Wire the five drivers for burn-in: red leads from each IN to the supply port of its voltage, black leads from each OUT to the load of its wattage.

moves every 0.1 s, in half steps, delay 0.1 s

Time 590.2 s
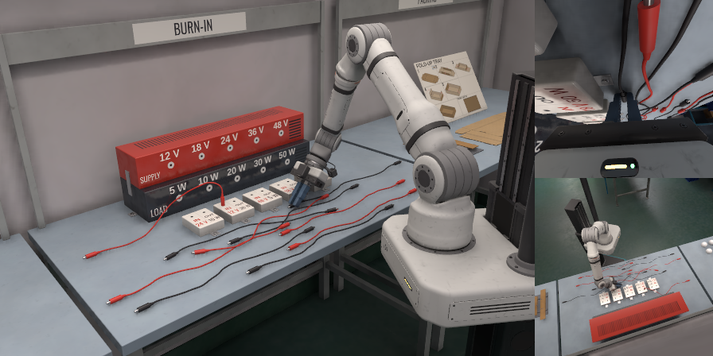C522 R514671609450576458564500423010e562547589

R497502506
R496490507504500498500
R500464511511496497500
R506438514521488495500
R509430519538478491500
R509434525553468487500
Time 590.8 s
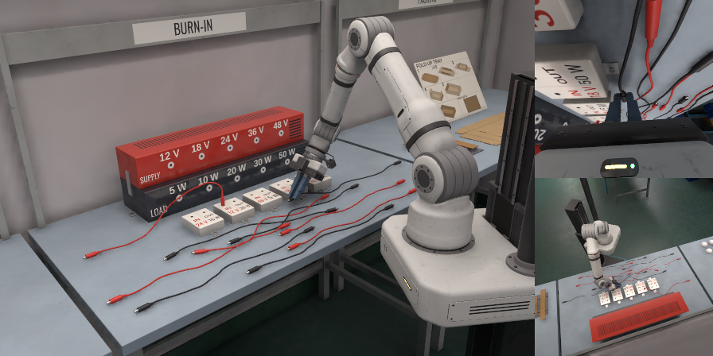C522 R514664611453581463567505426010e564541584

R512440531560464485500
R516446536560464485500
R517452543559464486500
R517456546559464486500
R519460550560464485500
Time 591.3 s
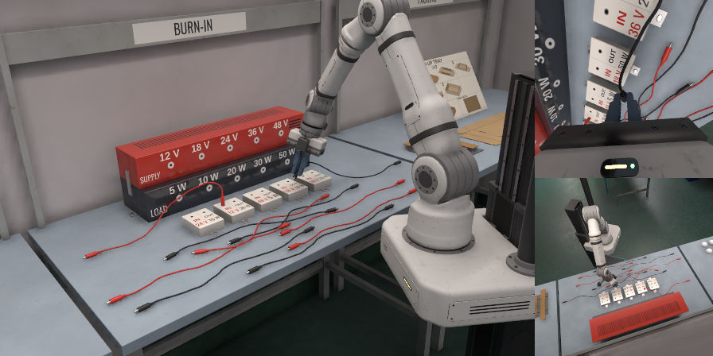C522 R518648621471596500588527461010e567525565

R520464554559462486500
R524470560556460487500
R527474566556460487500
R528480570555460488500
R530488571551458492500
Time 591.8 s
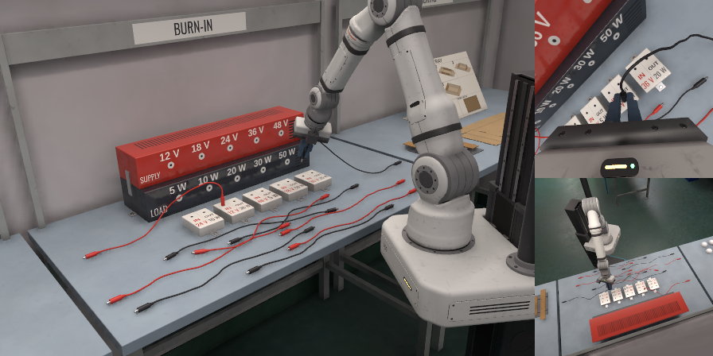C522 R524639636475587542597523511011e571520557

R536504582546456494500
R537522592545454495500
R530552574534458499500
R520576546520466499500
R511572521510480498500
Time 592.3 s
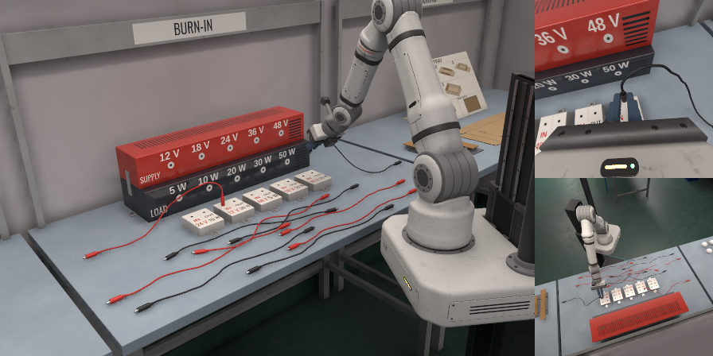C522 R532643657456567560583504555011e575527572

R505554507
R501530501
R503512500500500500500
R503504500
R500502500
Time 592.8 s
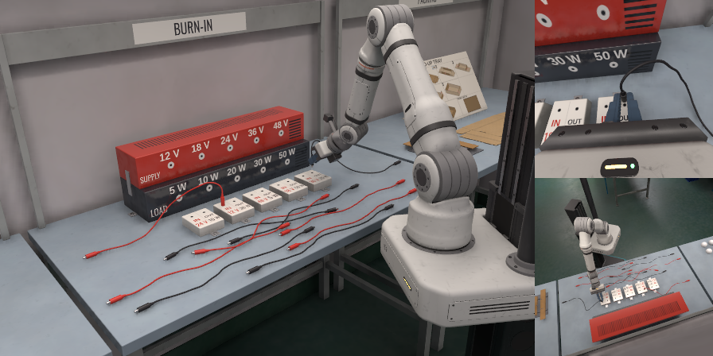C522 R533655660451565559578501563011e575535582

hold
R500502500
hold
hold
R501506496501500501500
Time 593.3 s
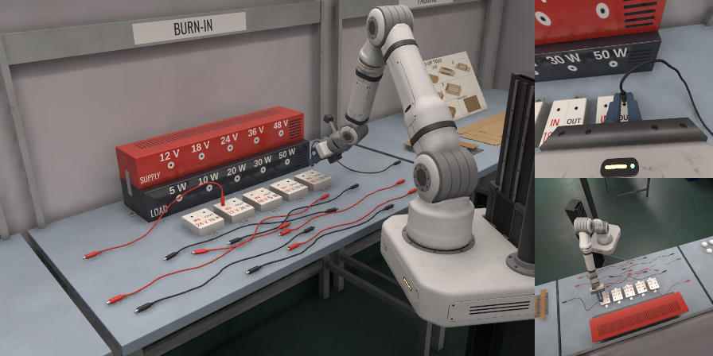C522 R533656660451565559578501563011e574536583

R503514491503500500500
R503514494
R499512499
R500512500
R500512500
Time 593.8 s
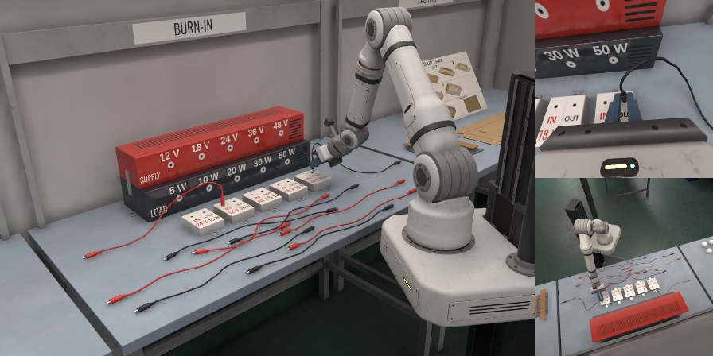C522 R533658659451564559578501563011e574537584

R500512500
R500514500
R501520499
R501522499
R501522499
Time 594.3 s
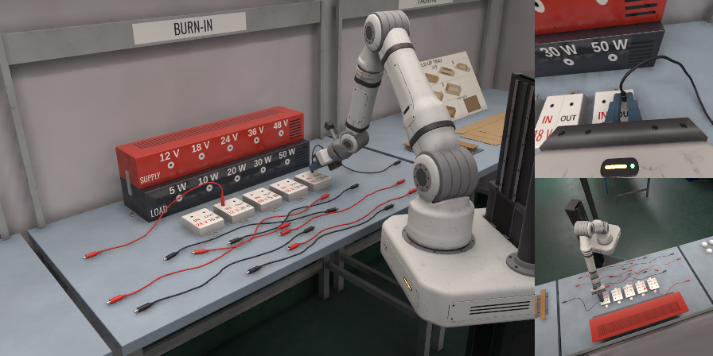C522 R533661659451563560578501563011e573539586

hold
R501514499
R503504497
R503498497
R503494497
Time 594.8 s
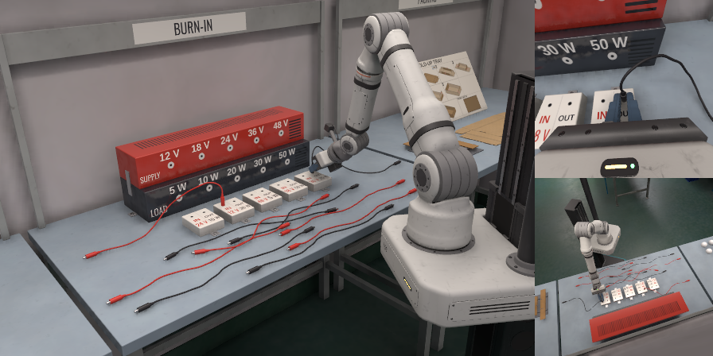C522 R533662659451563560578501563011e573540587

hold
hold
R503498497
R503504497500500500512
hold
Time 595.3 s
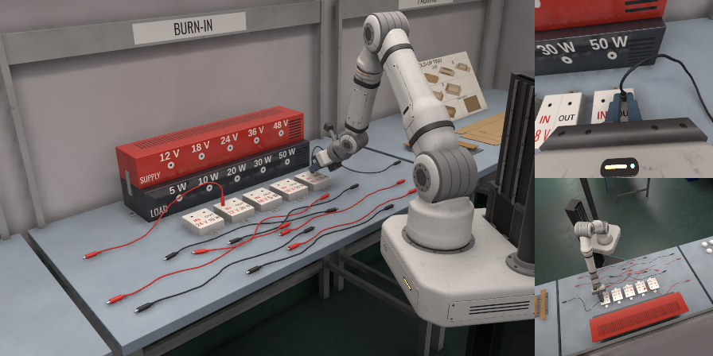C522 R533662659451564560578501563011e573540587

R501500499
hold
hold
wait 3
R503496497
R508488488
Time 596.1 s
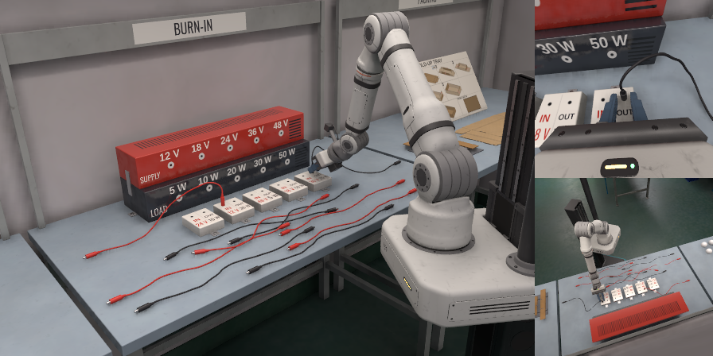C522 R534662659451564559578501563023e573540587

R522472474
R531456458500498497500
R532444445502488483500
R525440438504478463500
R510446442505470453500
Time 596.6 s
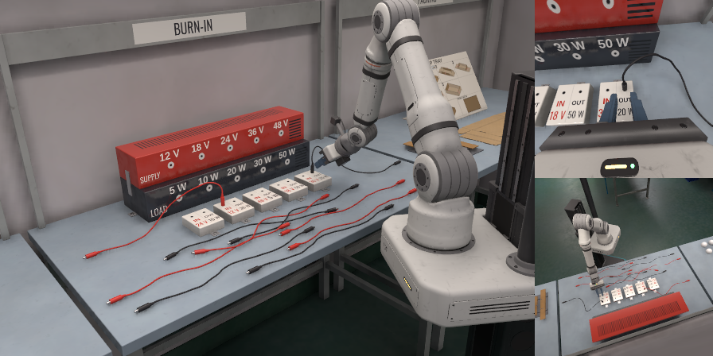C522 R539653650453566558575496566023e578530577

R499454448504466449500
R493464455505464447500
R486470457507462449500
R483476454505462447500
R483482454502462448500
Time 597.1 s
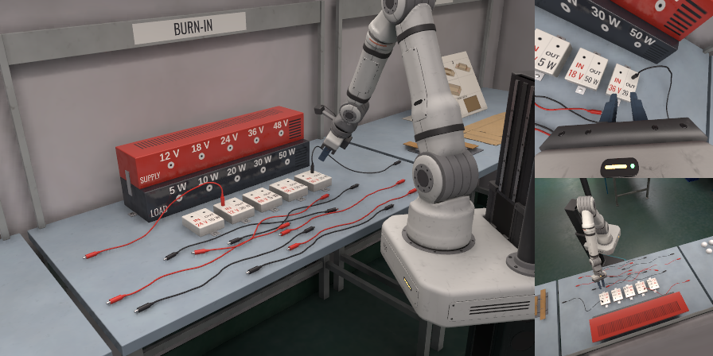C522 R539641636470581550541464584023e578518556

R481492453502460448500
R481502453501460446500
R483510454499460445500
R486518457498460443500
R489528462495462444500
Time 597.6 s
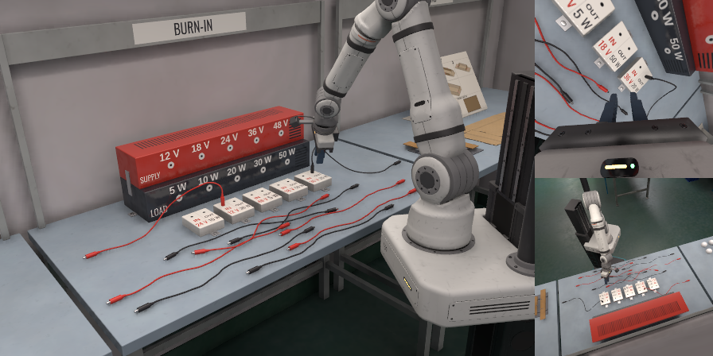C522 R535639623497589545485455588023e572516548

R490536469495464444500
R495546476495466441500
R499554486493470439500
R504558498492474444500
R507556504494480454500
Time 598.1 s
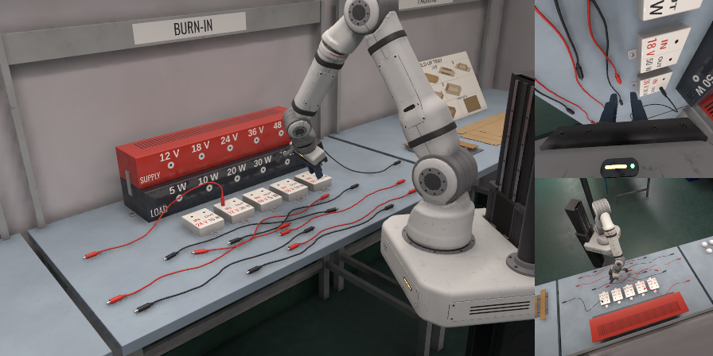C522 R533650616531584544438482577023e554525554

R506538503496490472500
R503518503
R503508500
R503504500501500501500
R500502500
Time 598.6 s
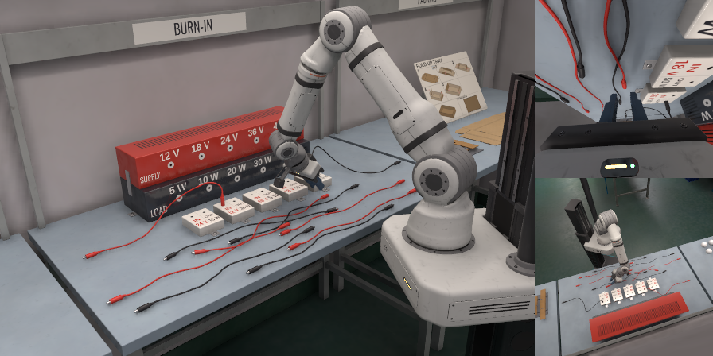C522 R534659616546577545429500571023e544534560

hold
hold
R510516512500498500500
R524532525500496500500
R529538530500496500500
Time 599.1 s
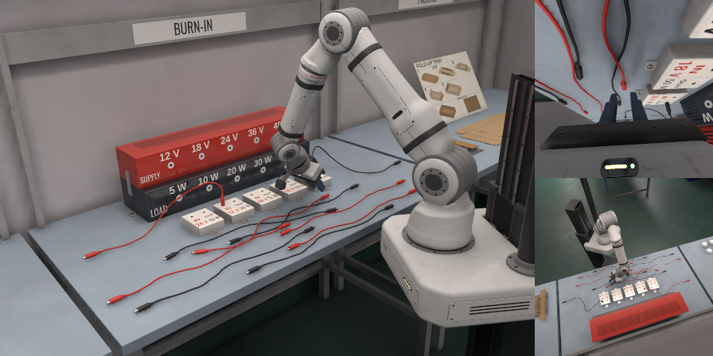C522 R536662618545577546429500570023e543535561

R527536527500496500500
R518532519
R509526511
R504518504
R501512501
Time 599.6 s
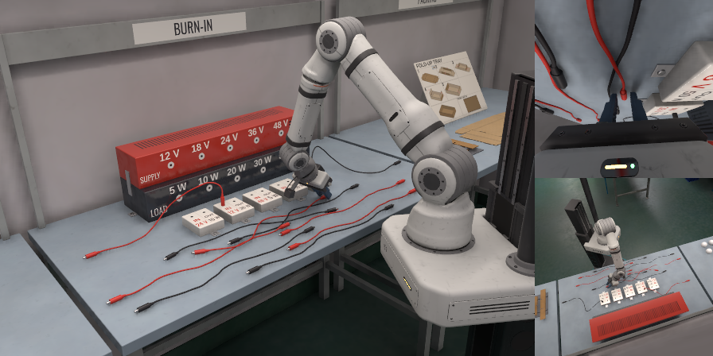C522 R541670624544577547427500569023e542540568

R500508500
hold
R500506500500500500477
hold
hold
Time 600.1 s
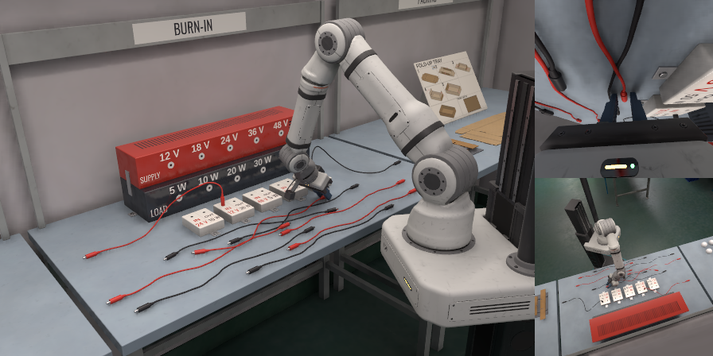C522 R541671623545576547427501569017e542541569

hold
hold
hold
hold
hold
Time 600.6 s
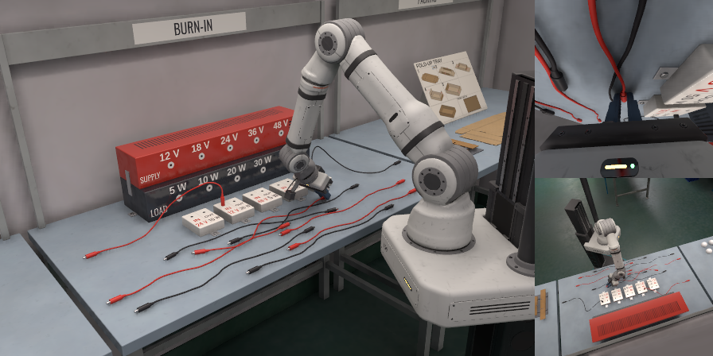C522 R541671623545576547427501569011e542541569

R497500503
R494488503499500504500
R492462500500508511500
R486436498502516524500
R476428497502526540500
R469432496502534551500
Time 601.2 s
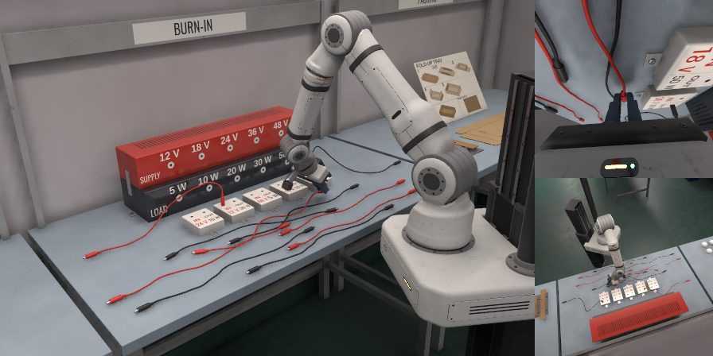C522 R539663623540580545432493573011e547535565

R462440497502536557500
R457446496499536559500
R452454496499538559500
R447460495499538559500
R443464494498536558500
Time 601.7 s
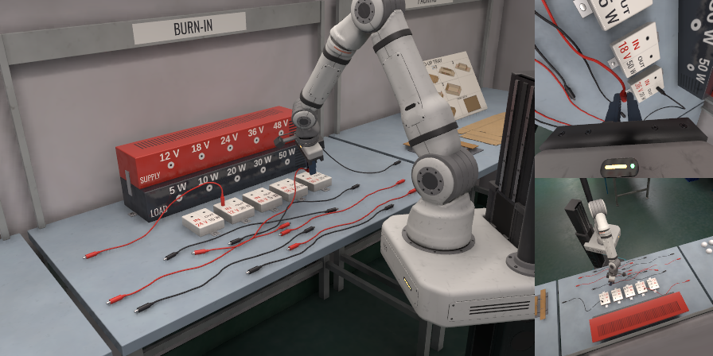C522 R528648622508592538472466590011e562522555

R442466495497536560500
R437472494495538558500
R432476494497538557500
R428482493498538555500
R425488490496538554500
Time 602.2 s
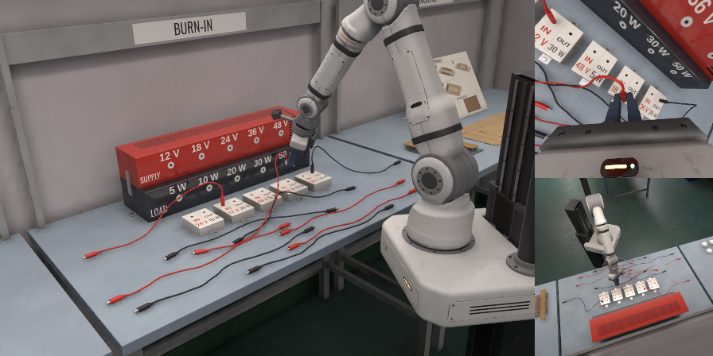C522 R511639621472587540526467591010e567518550

R419496490496538551500
R415506489498538547500
R413530491497538541500
R422554493497536535500
R449566493497528521500
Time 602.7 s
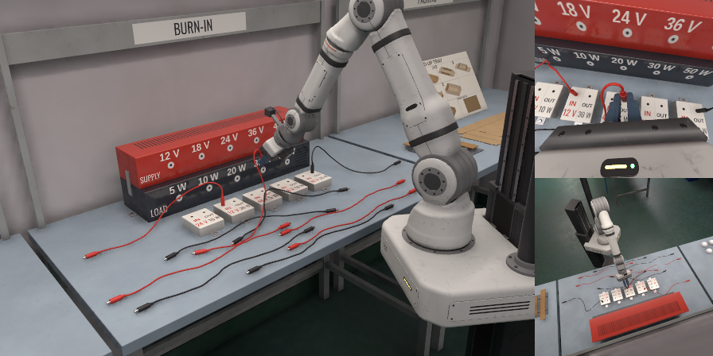C522 R490640619452570553567490574010e557523552

R477566495496516510500
R494550497499506504500
R499536499
R500520497
R500508500
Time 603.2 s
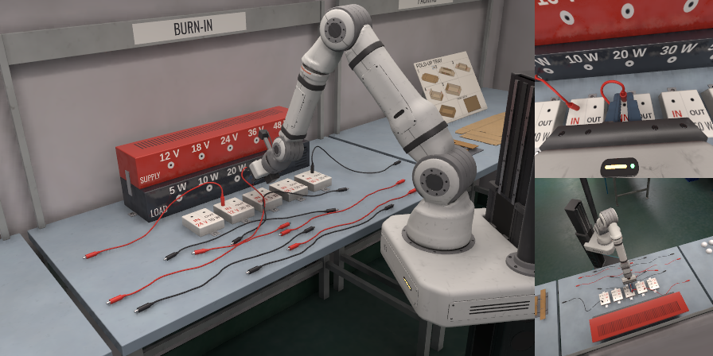C522 R482655619453566559578499563010e543533558

hold
R500502500
hold
hold
hold
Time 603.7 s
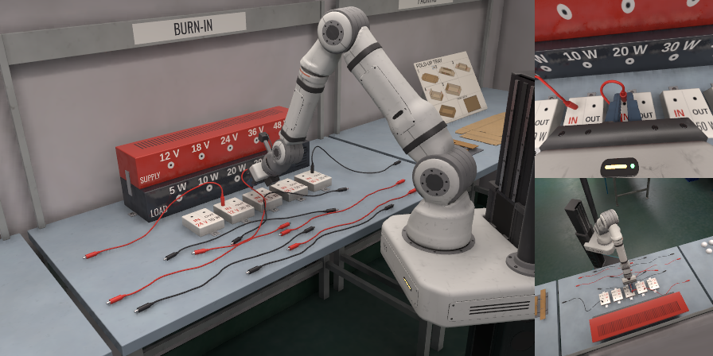C522 R482656619453566558578499563010e542534558

R504504501
R506510503
R504514501
R503516500
R501512501
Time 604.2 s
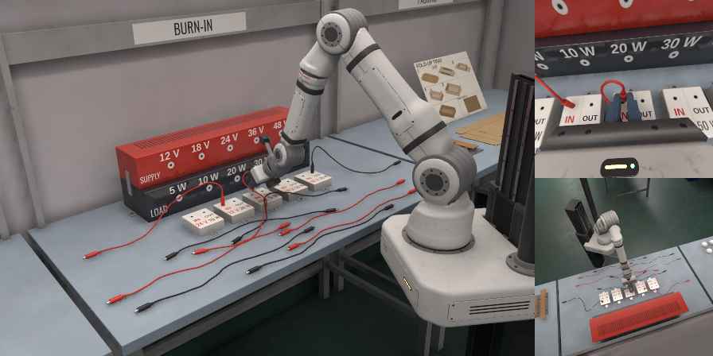C522 R483658619453566558577499563010e542535559

R500508500
R494504492
R487502485
R484500482
R485500481
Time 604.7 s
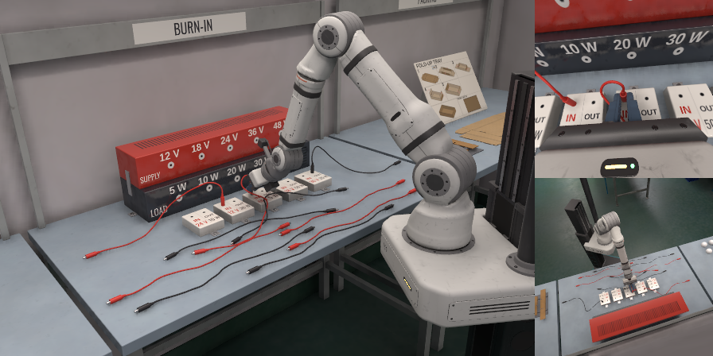C522 R481660617453566559578499563010e540536559

R485500481
R485500484
R491498489
R499498499
R510498512
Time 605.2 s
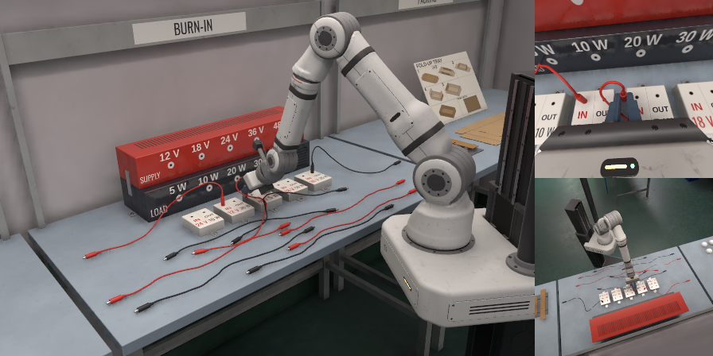C522 R478660613453566558577499563010e538536556

R518498522
R521498522
R516498518
R509500511
hold
